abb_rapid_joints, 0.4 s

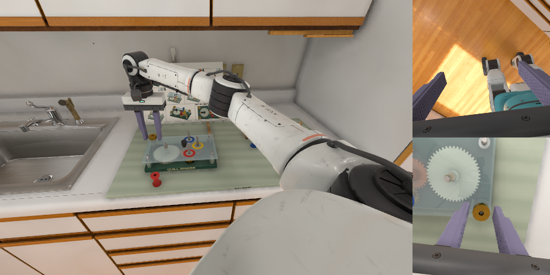R joints 92 33 -81 45 -96 98 -116, 615 -355 81, 0 0 -100, 79 61 0, 42. L joints 142 48 -105 117 131 -97 67, 319 192 244, 0 0 -100, 0 -100 0, 128. Torso joints 383. Base. Head -51 35. Camera 125 -69 445, 51 -64 -57, -78 -62 0
T_ROB_R: MoveAbsJ [92.4,33.5,-81.4,45.4,-95.6,98.3,-116.2], vmax, fine, tool0;
T_ROB_R: g_MoveTo 42.2;
T_ROB_L: MoveAbsJ [141.6,48.3,-104.6,117.4,131.1,-97.0,67.3], vmax, fine, tool0;
T_ROB_L: g_MoveTo 128.0;
Set_torso [383.2];
Set_base [0.0,0.0,0.0];
Set_head [-51.4,34.9];

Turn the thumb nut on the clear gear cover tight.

T_ROB_R: MoveAbsJ [92.8,32.8,-82.2,44.3,-95.2,98.4,-154.3], vmax, fine, tool0;
